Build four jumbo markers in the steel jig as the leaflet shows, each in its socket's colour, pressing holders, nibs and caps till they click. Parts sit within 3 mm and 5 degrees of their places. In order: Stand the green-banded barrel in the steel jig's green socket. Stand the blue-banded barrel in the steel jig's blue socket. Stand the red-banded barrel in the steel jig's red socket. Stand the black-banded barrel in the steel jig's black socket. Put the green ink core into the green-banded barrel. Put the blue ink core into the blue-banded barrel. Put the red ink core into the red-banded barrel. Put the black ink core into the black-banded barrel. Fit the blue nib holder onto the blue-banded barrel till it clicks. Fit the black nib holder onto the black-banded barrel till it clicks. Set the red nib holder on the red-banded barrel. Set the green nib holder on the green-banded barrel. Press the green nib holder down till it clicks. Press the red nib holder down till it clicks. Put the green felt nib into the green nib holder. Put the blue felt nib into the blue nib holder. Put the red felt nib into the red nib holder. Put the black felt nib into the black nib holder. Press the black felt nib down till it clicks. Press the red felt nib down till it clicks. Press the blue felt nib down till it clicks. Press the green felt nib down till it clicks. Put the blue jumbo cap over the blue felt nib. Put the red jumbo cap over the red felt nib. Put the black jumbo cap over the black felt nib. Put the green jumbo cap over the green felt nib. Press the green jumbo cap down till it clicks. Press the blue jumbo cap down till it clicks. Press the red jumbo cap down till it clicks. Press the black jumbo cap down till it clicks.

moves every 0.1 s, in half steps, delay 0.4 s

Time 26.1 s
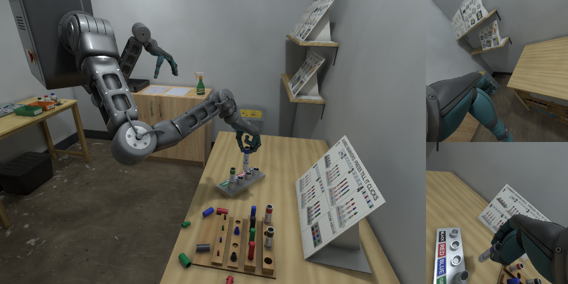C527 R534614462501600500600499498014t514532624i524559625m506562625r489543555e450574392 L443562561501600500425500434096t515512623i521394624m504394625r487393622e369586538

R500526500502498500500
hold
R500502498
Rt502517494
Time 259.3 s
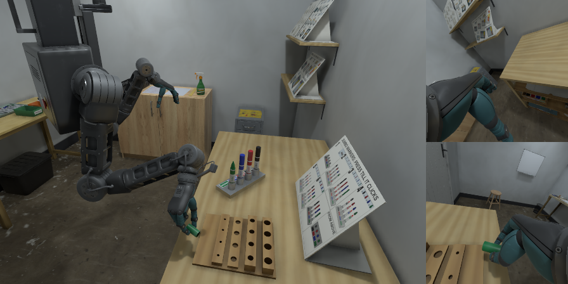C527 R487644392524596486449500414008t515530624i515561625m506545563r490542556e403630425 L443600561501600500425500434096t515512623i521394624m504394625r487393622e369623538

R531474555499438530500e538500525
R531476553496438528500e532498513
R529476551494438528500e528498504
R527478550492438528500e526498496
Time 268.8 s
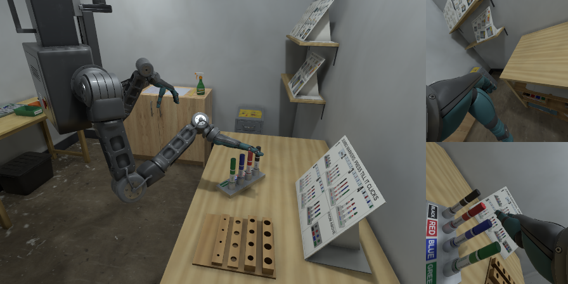C527 R526631461526589462595469492030t557604574i526644597m504653602r482645598e430630420 L443600561501600500425500434096t515512623i521394624m504394625r487393622e369623538

R502530500512548474500
R500528500506528484500
R500520498
hold
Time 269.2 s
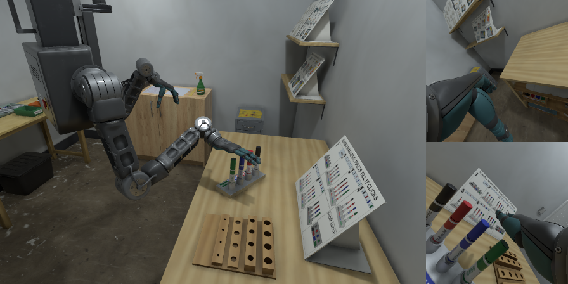C527 R527636460529589466571456445030t555604574i526644597m504653602r482645598e433630427 L443600561501600499425500434096t515512623i521394624m504394625r487393622e369623538

R500504500500500500500
hold
hold
hold
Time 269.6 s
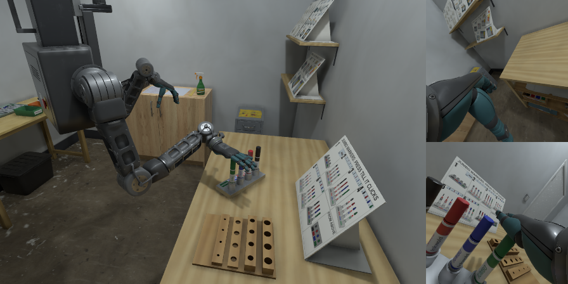C527 R527640460531588465561453436030t555604574i526644597m504653602r482645598e432630431 L443600561501600499425500434096t515512623i521394624m504394625r487393622e369623538

R500506500
R500514502500500502500
R500518502
R500516500
R500512498
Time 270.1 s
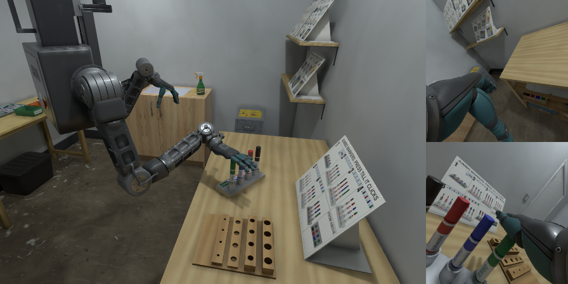C527 R527640460532588465560453436030t555604574i526644597m504653602r482645598e432630431 L443600561501600499425500434096t515512623i521394624m504394625r487393622e369623538

R498510498
R496514500500500502500
R494518502
R492522502
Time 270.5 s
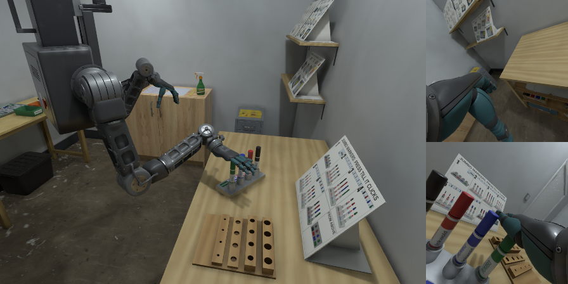C527 R527643460531588465561453436030t555604574i526644597m504653602r482645598e431630431 L443600561501600499425500434096t515512623i521394624m504394625r487393622e369623538

R490528500498500504500
R488534500
R486538500
R484538500498500504500
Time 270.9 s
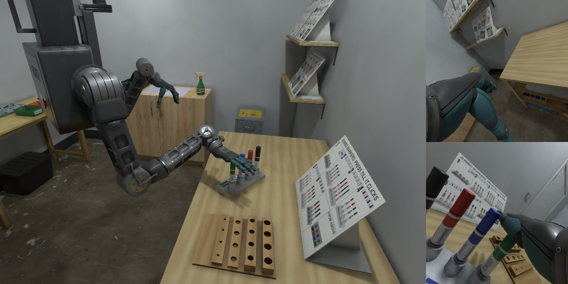C527 R527644460531589465561454436030t555604574i526644597m504653602r482645598e431630431 L443600561501600499425500434096t515512623i521394624m504394625r487393622e369623538

R484538498
hold
hold
hold
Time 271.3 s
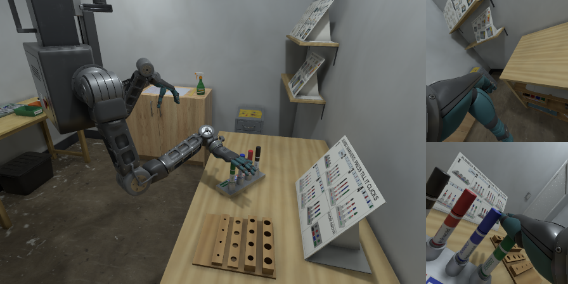C527 R527645461530589466561454435030t555604574i526644597m504653602r482645598e430630431 L444600561501600499425501434096t515512623i521394624m504394625r487393622e369623538

R490526496
R492516494496500500500
R498506494
R502494496496500498500
R508474502
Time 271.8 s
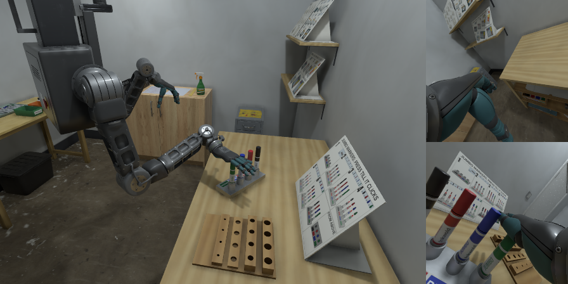C527 R527645461530590467561456435030t555604574i526644597m504653602r482645598e430631432 L444600561501600499425501434096t515512623i521394624m504394625r487393622e369623538

R518454510498500496500
R537454531
R551470545e555484541
R545502541
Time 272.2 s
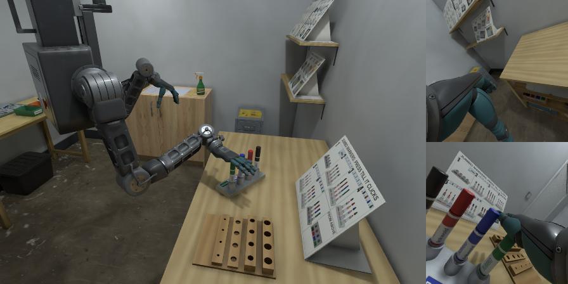C527 R527644460529589466562455435030t555604574i526644597m504653602r482645598e431631431 L443600561501600499425500434096t515512623i521394624m504394625r487393622e369624538

R530526525
R510536510
R502528504
R500520500
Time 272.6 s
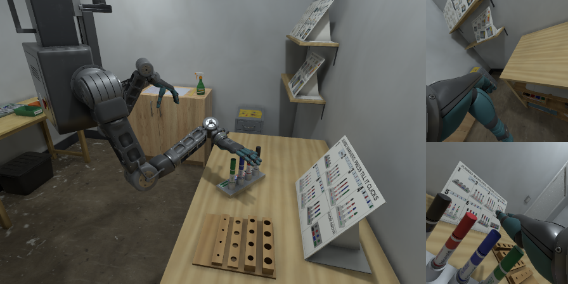C527 R534636465531589465561454436030t555604574i526644597m504653602r482645598e439629437 L443600561501600500425500434096t515512623i521394624m504394625r487393622e369623538

R500516500
R498514500
R496512500500500502500
R496512500
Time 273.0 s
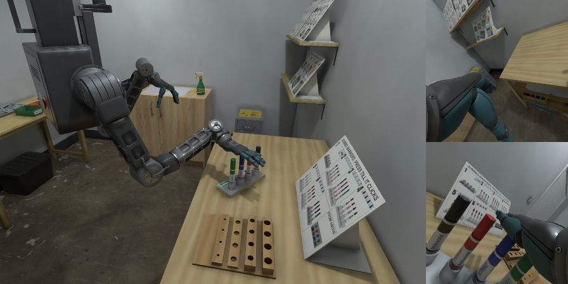C527 R537641469531589465561453436030t555604574i526644597m504653602r482645598e441628440 L443600561501600500425500434096t515512623i521394624m504394625r487393622e369623538

R494518498
R490524498500498504500
R488528498
R486534498498500504500
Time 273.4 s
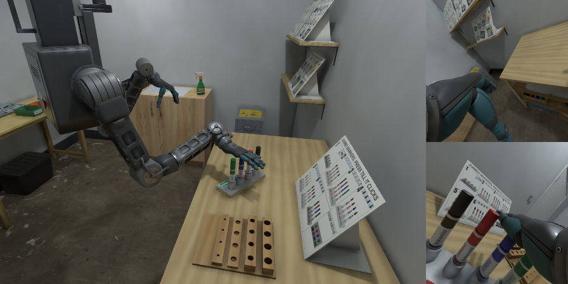C527 R537644469531589465561454436030t555604574i526644597m504653602r482645598e440628440 L443600561501600499425500434096t515512623i521394624m504394625r487393622e369623538

R484538498496500504500t501500500
hold
R486538496496500504500t499500500
R486538496
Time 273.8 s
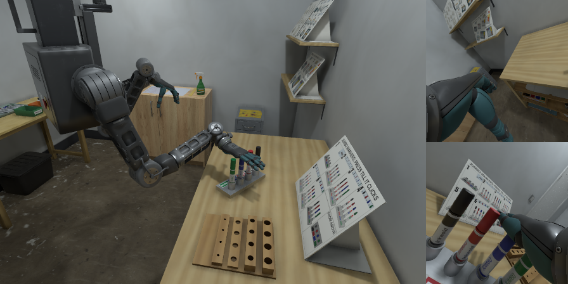C527 R537644469530589466562455436030t555604574i526644597m504653602r482645598e439628440 L443600561501600499425500434096t515512623i521394624m504394625r487393622e369623538

hold
Rt499501500
Rt501500500
Rt499500500
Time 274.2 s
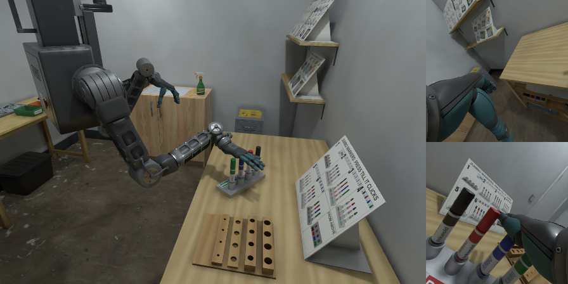C527 R537644469530589467562455435030t556604574i526644597m504653602r482645598e439628440 L444600561501600499425501434096t515512623i521394624m504394625r487393622e369623538

Rt500500501
R486536496
R490528498t499501500
R494518498494500498500t499501500
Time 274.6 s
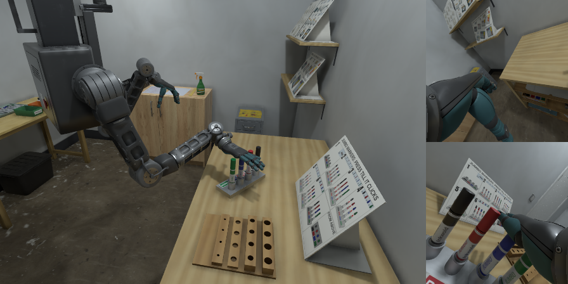C527 R537645469529590467562456435029t556604574i526644597m504653602r482645598e439628440 L444600561501600499425501434096t515512623i521394624m504394625r487393622e369623538

R500508498
R502496498496500496500t501500500
R508476502t501500500
R516456510
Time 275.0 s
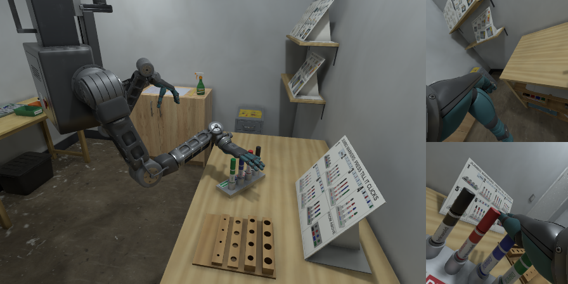C527 R537644469529590467562456435030t556604575i526644597m504653602r482645598e439628440 L443600561501600499425500434096t515512623i521394624m504394625r487393622e369623538

R536452529t499500500
R551468545500500500500
R545500541
R528528526
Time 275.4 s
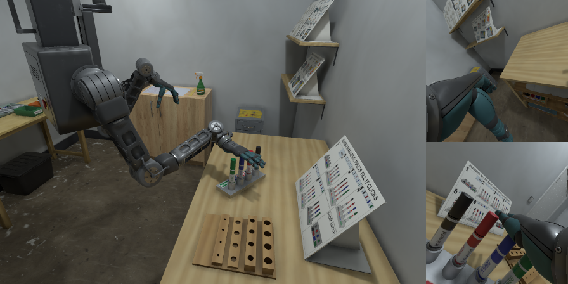C527 R538640470531589465561454436030t556604574i526644597m504653602r482645598e442627442 L443600561501600499425500434096t515512623i521394624m504394625r487393622e369623538

R510536510
R502528504
R500518502
R500516500
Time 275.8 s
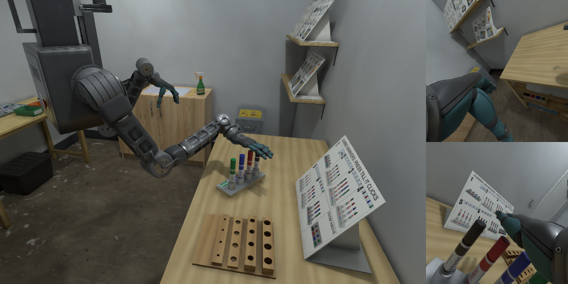C527 R547637477531588465561453436030t556604574i526644597m504653602r482645598e449623449 L443600561501600500425501434096t515512623i521394624m504394625r487393622e369623538

R498514500
R498512500
R496512500
R494518498498500502500
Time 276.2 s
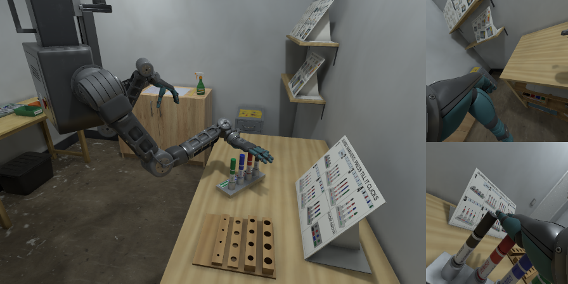C527 R547643478531588465561453436030t556604574i526644597m504653602r482645598e449623450 L443600561501600500425500434096t515512623i521394624m504394625r487393622e369623538

R490524498
R488530498498500504500e498504492
R486536498
R484540496
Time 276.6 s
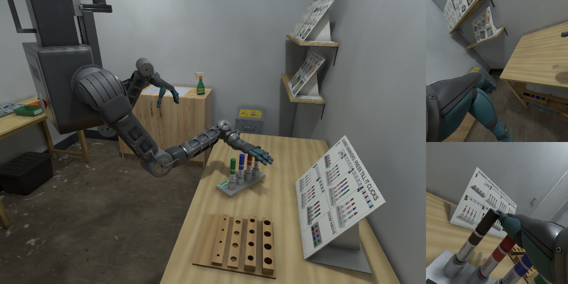C527 R547644478531588465561453436030t556604574i526644597m504653602r482645598e448623450 L443600561501600499425500434096t515512623i521394624m504394625r487393622e369623538

hold
R484540494496500504500
hold
hold
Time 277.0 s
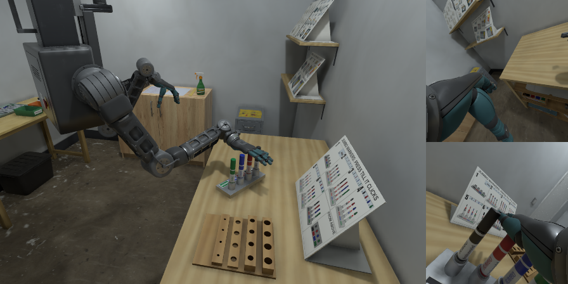C527 R547644479531589465561454436030t556604574i526644597m504653602r482645598e449623449 L444600561501600499425501434096t515512623i521394624m504394625r487393622e369623538

hold
R488528494
R494518494496500502500
R498508496496500500500
R502496498498500498500
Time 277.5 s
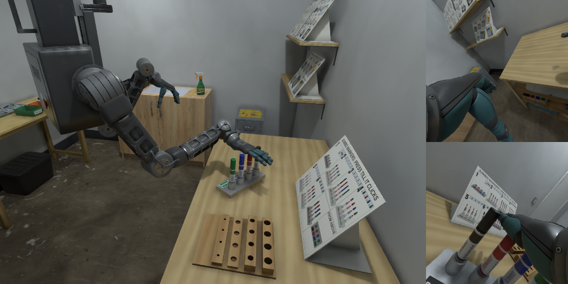C527 R547644479530589466561455435030t556604574i526644597m504653602r482645598e448624449 L444600561501600499425501434096t515512623i521394624m504394625r487393622e369624538

R508474502498500496500
R518454510
R537454531
R551472545
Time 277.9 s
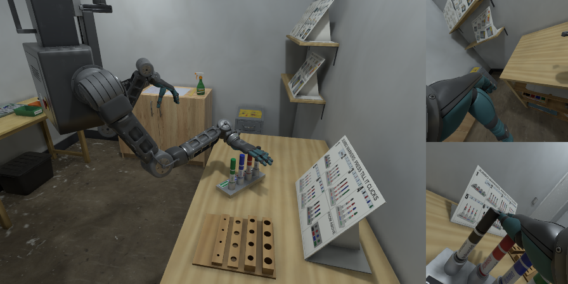C527 R547644478529589466562455435030t556604574i526644597m504653602r482645598e449623449 L443600561501600499425500434096t515512623i521394624m504394625r487393622e369624538

R543502541
R528526524
R512536510
R504528504
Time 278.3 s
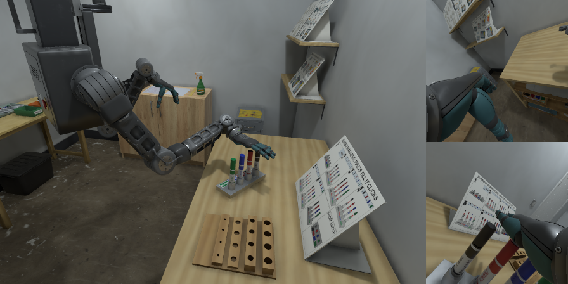C527 R551637481531589465561454436030t556604574i526644597m504653602r482645598e453621453 L443600561501600499425500434096t515512623i521394624m504394625r487393622e369623538

R500520500
R498516498
R498514498
R498512500500500502500
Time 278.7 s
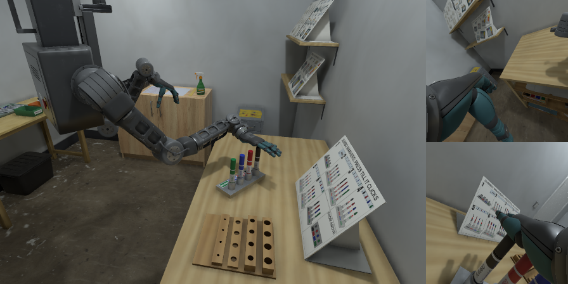C527 R557640487531588465561453436030t556604574i526644597m504653602r482645598e458615459 L443600561501600500425500434096t515512623i521394624m504394625r487393622e369623538

R496514500t499501500
R492520498
R490526498498500504500
R488532496t499500500
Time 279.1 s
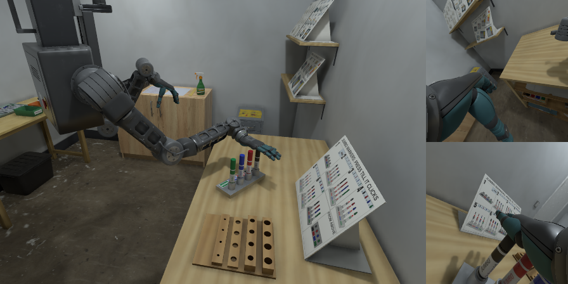C527 R557643487531588465561453436030t556604574i526644597m504653602r482645598e458616459 L443600561501600499425500434096t515512623i521394624m504394625r487393622e369623538

R486538496t501500500
R482542494498500504500t499500500
R482542494t500501500
hold
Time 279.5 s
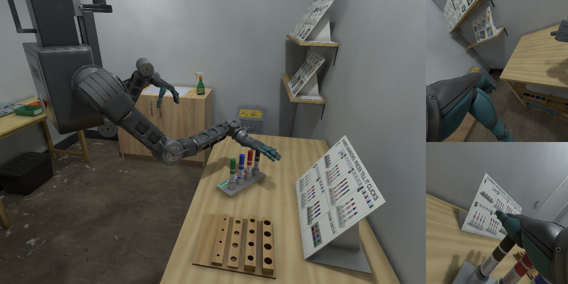C527 R557644487530589465561454436029t556604574i526644597m504653602r482645598e457616459 L443600561501600499425500434096t515512623i521394624m504394625r487393622e369623538

R484542494494500504500
Rt501500500
Rt500500501
Rt500500501
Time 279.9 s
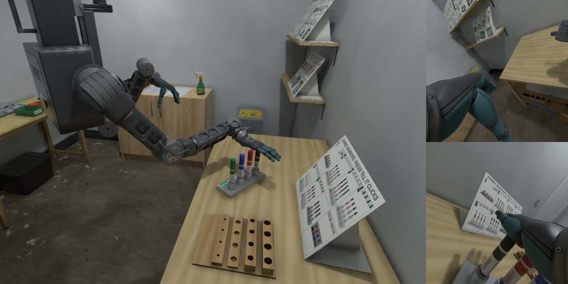C527 R557644487530589466561455435029t555604574i526644597m504653602r482645598e457616459 L444600561501600499425501434096t515512623i521394624m504394625r487393622e369623538

Rt498501500
Rt499500500
Rt498501500
R486532494496500502500t499500500
R490520496496500500500t499500500
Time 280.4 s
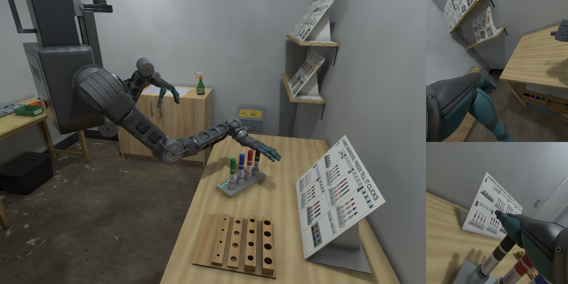C527 R557644487530589466562455435030t557603575i526644597m504653602r482645598e457616459 L444600561501600500425501434096t515512623i521394624m504394625r487393622e369624538

R496510496496500498500
R502496498496500496500t499500500
R502472498
R500444500t501500500
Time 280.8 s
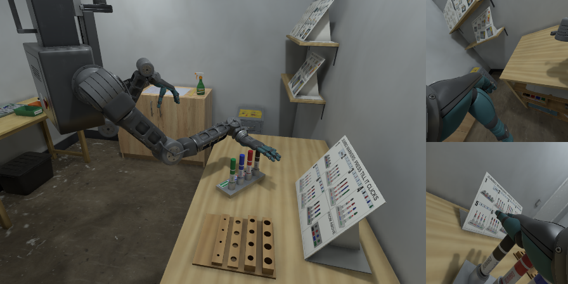C527 R557644487529589466562455435030t556604574i526644597m504653602r482645598e457616459 L443600561501600500425501434096t515512623i521394624m504394625r487393622e369624538

R488418500t501500500
R474406500
R452410497
R436418497e484514486
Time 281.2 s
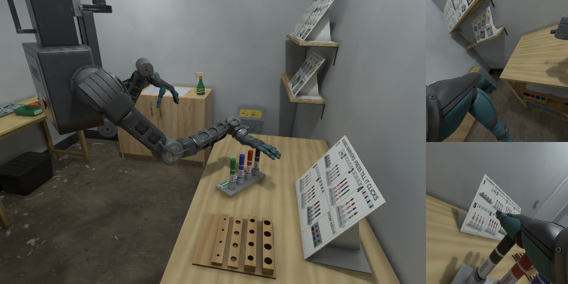C527 R557638487531589465561453436030t555604574i526644597m504653602r482645598e458615459 L443600561501600499425500434096t515512623i521394624m504394625r487393622e369624538

R426428495
R426440495
R434464497
R444490499
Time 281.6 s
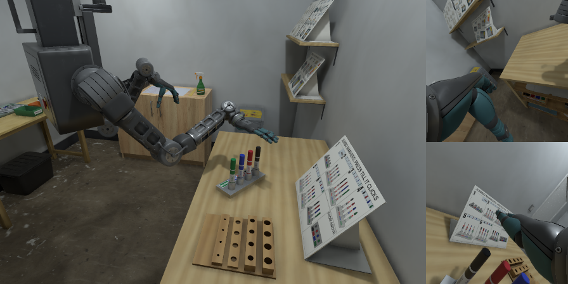C527 R550621487531588465561453436030t556604574i526644597m504653602r482645598e457616459 L443600561501600499425500434096t515512623i521394624m504394625r487393622e369623538

R466510497
R486520498
R498514500
hold
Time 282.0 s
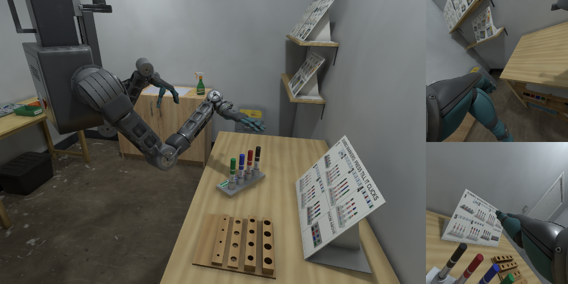C527 R534611485531588465561453436030t556604574i526644597m504653602r482645598e451621455 L443600561501600499425500434096t515512623i521394624m504394625r487393622e369623538

hold
hold
hold
hold
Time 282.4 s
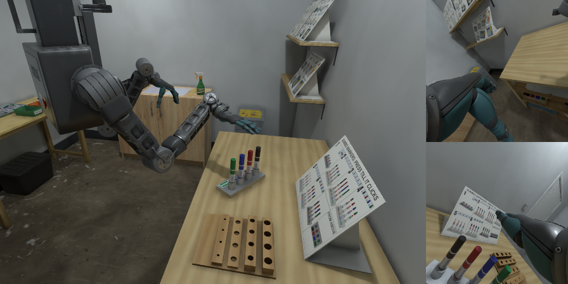C527 R532614485531588465561453436030t556604574i526644597m504653602r482645598e449622455 L443600561501600499425500434096t515512623i521394624m504394625r487393622e369623538

hold
hold
hold
hold
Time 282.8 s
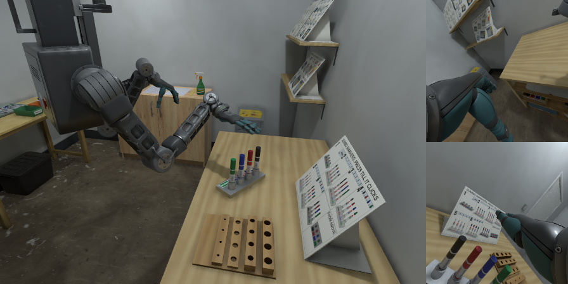C527 R532614485531588465561453436030t556604574i526644597m504653602r482645598e449622455 L443600561501600499425500434096t515512623i521394624m504394625r487393622e369623538

hold
hold
hold
hold
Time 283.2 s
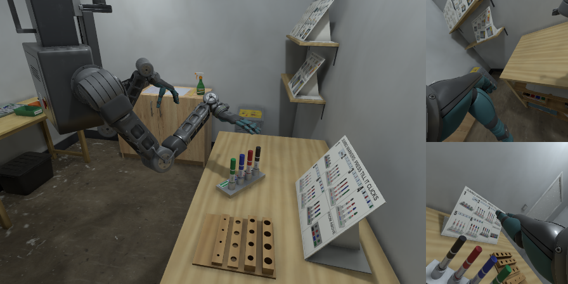C527 R532614485531588465561453436030t556604574i526644597m504653602r482645598e449622455 L443600561501600499425500434096t515512623i521394624m504394625r487393622e369623538

done
